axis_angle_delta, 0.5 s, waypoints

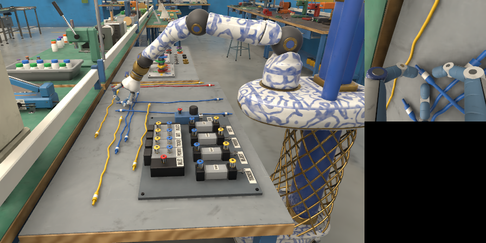R 744 -227 807, 52 -2 -85, -85 3 -52, 29, tips 0 -23 133, 20 11 132, -20 11 132. Base. Camera 495 999 1309, -4 -89 -45, -100 4 -1

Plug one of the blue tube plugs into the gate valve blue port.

position: 0.0 0.0 -0.3; rotation: 0.69 -0.42 -0.59 0.1; gripper: 2.0; thumb: 0.0 0.6 0.0; index: -0.4 -0.2 0.1; middle: 0.4 -0.2 0.1
base: 0.0 0.0 0.0
